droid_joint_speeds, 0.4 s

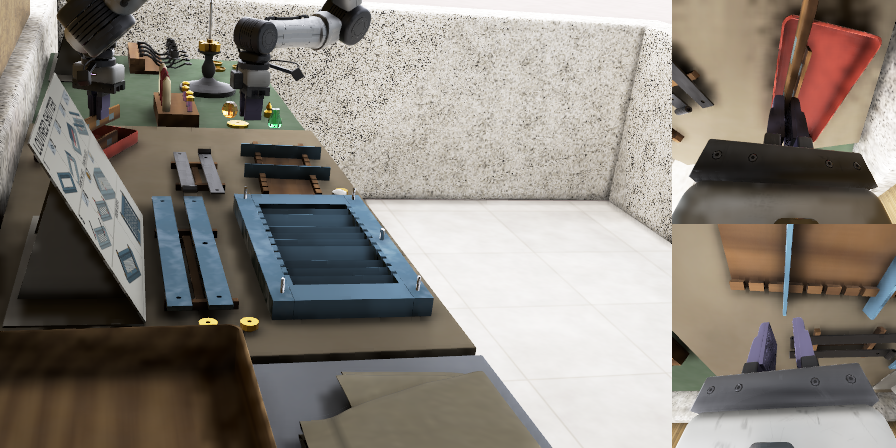R joints 6 36 -69 125 18 -92 33, 189 -121 910, 1 0 -100, -65 76 0, 24. L joints 43 22 -77 86 47 -81 -23, 453 76 909, -1 0 -100, 100 9 -1, 5. Torso joints 557. Base. Camera -566 1695 1412, 26 -90 -36, -95 -31 9

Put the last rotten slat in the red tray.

[-0.37, 0.22, -0.02, 0.05, -0.30, 0.28, 0.48, 0.75, 0.14, -0.49, 0.05, -1.01, 0.09, 0.27, -0.43, 1.00, 0.001, 0.000, 0.000, 0.000]
